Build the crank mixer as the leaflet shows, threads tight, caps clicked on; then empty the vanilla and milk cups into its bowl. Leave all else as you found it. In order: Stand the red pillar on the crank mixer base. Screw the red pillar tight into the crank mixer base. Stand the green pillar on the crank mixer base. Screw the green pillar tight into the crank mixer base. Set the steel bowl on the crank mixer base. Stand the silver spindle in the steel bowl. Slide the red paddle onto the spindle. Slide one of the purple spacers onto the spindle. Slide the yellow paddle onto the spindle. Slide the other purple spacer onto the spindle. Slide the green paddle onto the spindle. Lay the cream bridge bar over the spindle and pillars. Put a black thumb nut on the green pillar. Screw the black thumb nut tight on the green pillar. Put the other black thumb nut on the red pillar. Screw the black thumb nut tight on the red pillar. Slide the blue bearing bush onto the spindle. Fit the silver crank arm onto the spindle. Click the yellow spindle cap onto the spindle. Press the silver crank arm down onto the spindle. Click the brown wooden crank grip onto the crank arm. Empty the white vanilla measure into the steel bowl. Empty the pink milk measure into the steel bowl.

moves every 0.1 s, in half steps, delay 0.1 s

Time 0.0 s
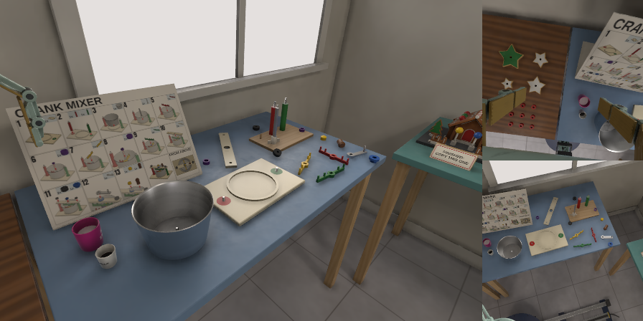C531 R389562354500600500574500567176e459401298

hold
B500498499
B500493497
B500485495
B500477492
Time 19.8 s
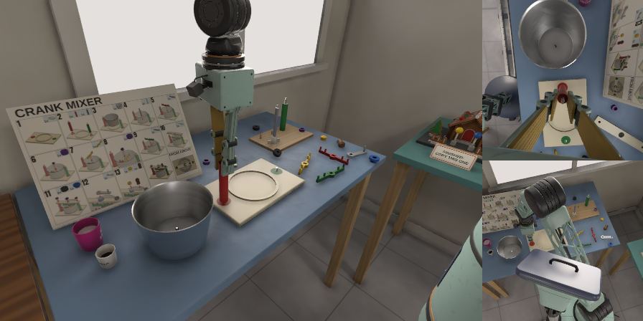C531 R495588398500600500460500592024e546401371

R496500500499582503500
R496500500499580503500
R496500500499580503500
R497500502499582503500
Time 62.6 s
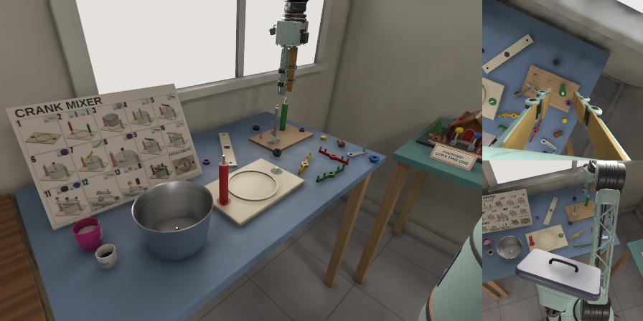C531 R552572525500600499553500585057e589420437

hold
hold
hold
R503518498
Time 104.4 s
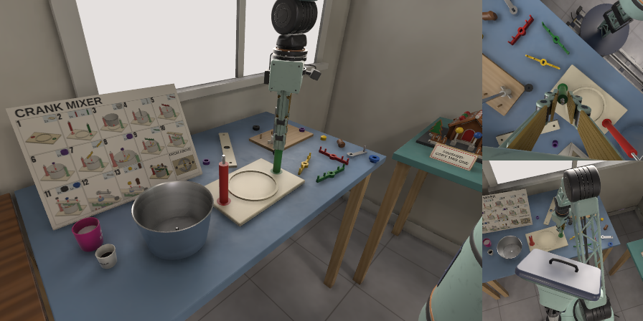C531 R536590438500600500466500406024e570399400

R500500500500538500500
hold
hold
R500500500500500500511
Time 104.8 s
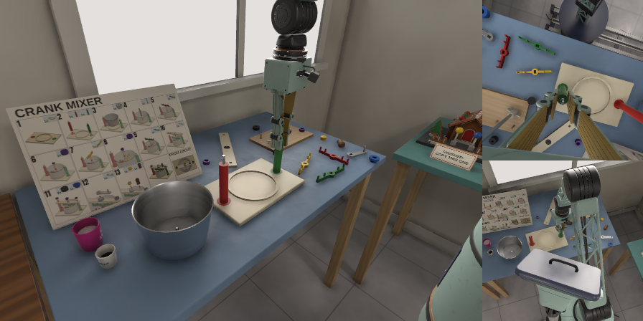C531 R536590438500600500438500421024e570399400

hold
hold
hold
R500500500500496500500
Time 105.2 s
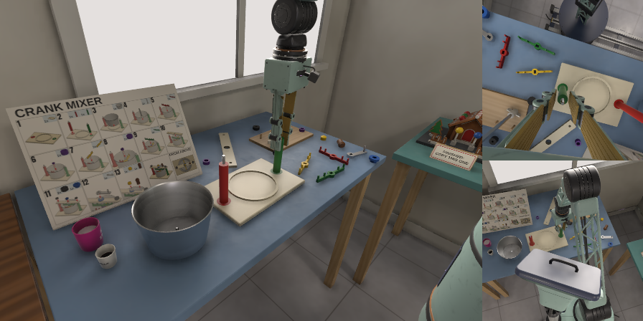C531 R536590438500600500438500421035e570399400

R500500500500470500500
R500500500500438500500
R500500500500420500500
R500500500500418500500
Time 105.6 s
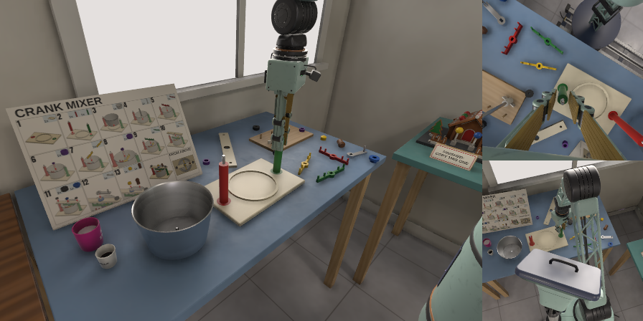C531 R536590438500600500472500404035e570399400

R500500500500418500500
R500500500500416500500
R500500500500416500500
R500500500500416500500
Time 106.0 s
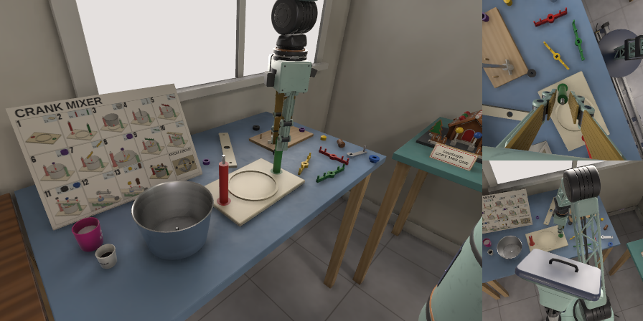C531 R536590438500600500533500406035e570399399

R500500500500416500500
R500500500500418500500
R500500500500418500500
R500500500500416500500
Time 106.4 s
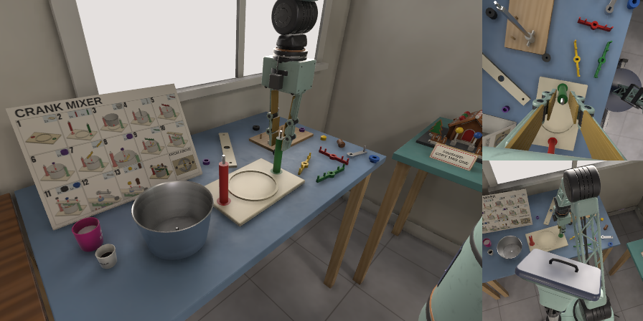C531 R536590438500600500577500437035e570399399

R500500500500416500500
R500500500500418500500
R500500500500418500500
R500500500500416500500
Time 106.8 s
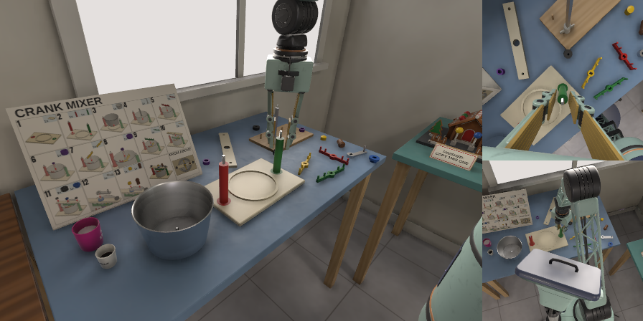C531 R536590438500600500600500494035e570399399

R500500500500422500500
R500500500500452500500
hold
R500500500499498498500
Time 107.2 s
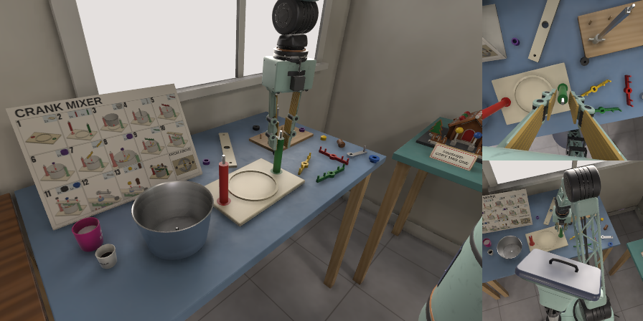C531 R536590438500600500592500538035e571399399

R500500500499500498478
hold
hold
hold
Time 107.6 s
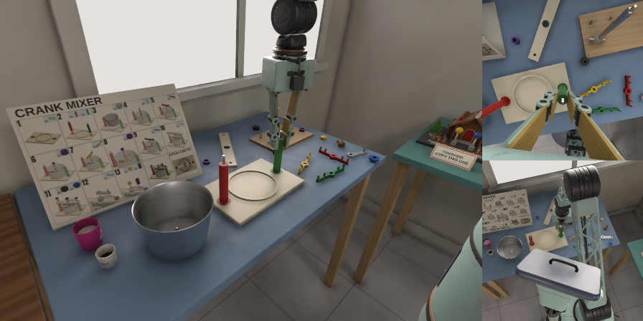C531 R536590438500600500592500539024e570399400

R500498500500506500500
R500498500500536500500
R500500500500566500500
R500500500500580500500
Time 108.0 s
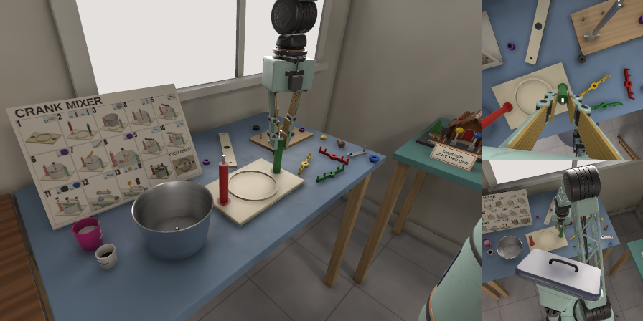C531 R536590438500600500598500521024e570399400

R500498500500584500500
R500498500500584500500
R500498500500584500500
R500498500500584500500
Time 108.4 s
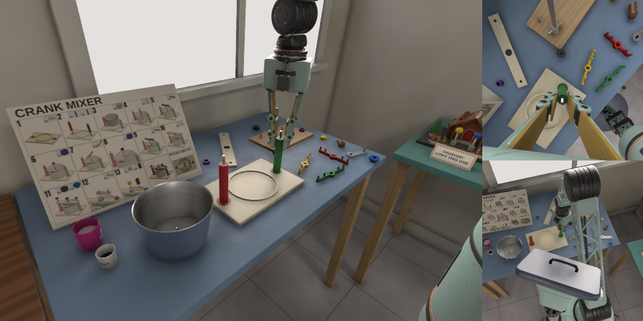C531 R536590438500600500592500460024e570399400

R500500500500582500500
R500500500500582500500
R500500500500584500500
R500500500500586500500
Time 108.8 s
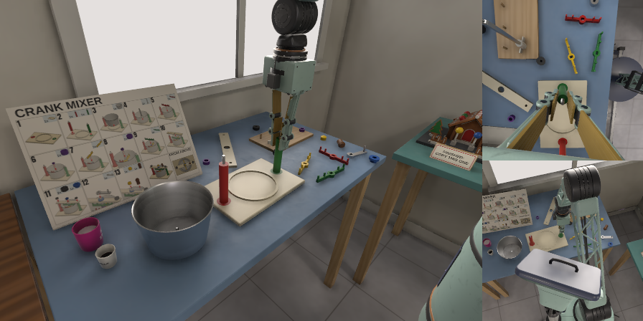C531 R536590438500600500545500411024e571399400

R500500500500582500500
R500500500500486500500
hold
hold
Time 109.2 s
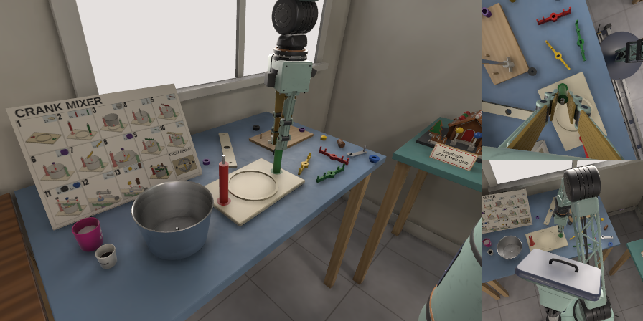C531 R536590438500600500534500406024e571399400

hold
hold
R500500500500512500500
R500500500500524500500
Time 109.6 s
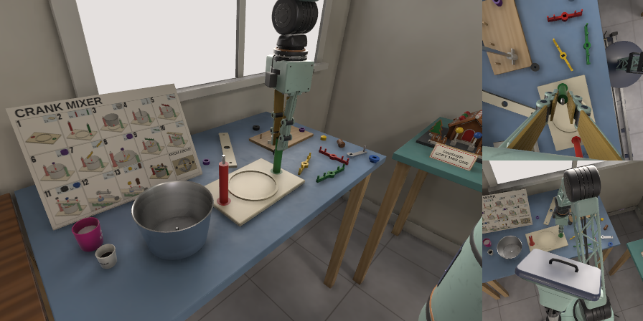C531 R536590438500600500536500407024e571399400

R500500500500532500500
R500500500500532500500
R500500500500532500500
R500500500500530500500
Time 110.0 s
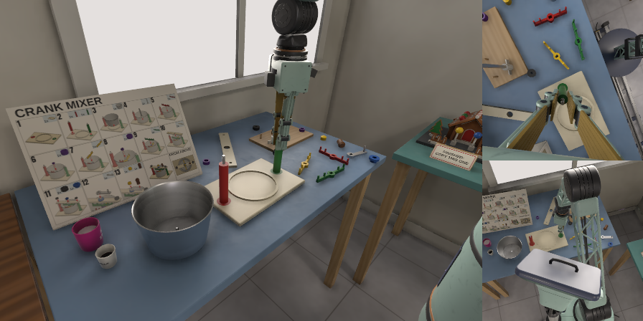C531 R536590438500600500512500401024e570399400

R500500500500520500500
R500500500500510500500
hold
hold
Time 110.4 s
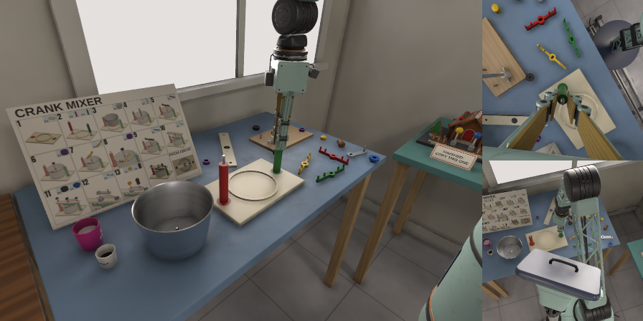C531 R536590438500600500504500400024e571399400

R500500500500502500511
hold
hold
hold
R500500500500502500500
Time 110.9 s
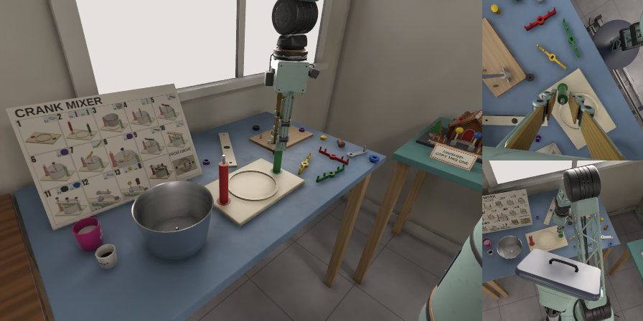C531 R536590438500600500504500400035e571399400

hold
hold
hold
R500474500
R500448500
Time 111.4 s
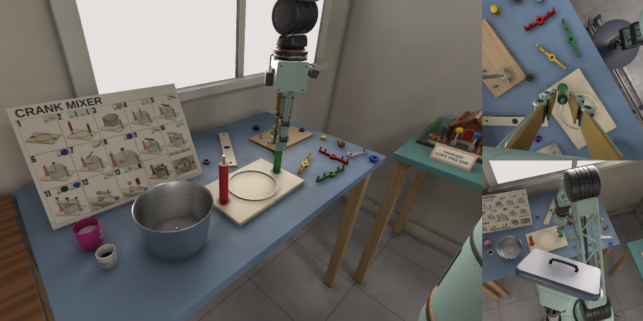C531 R536590438500600500503500400035e572398399

R502430499
R497432499
R485442488
R466456472497500499510
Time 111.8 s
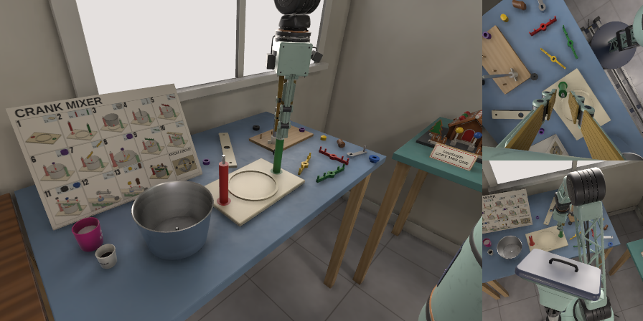C531 R536577438499600500503500400035e577392392

R436474453496502498500
R413482435494504499500
R399490424493504500500
R395498422492504503500
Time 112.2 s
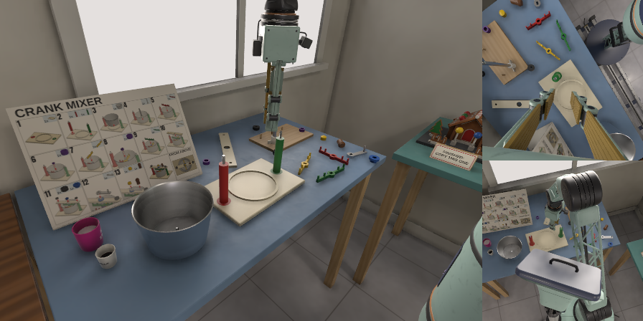C531 R524570429500600499501499400045e574389383

R394504420492504503500
R394508420491504504500
R396514419488502503500
R397522421489502505500
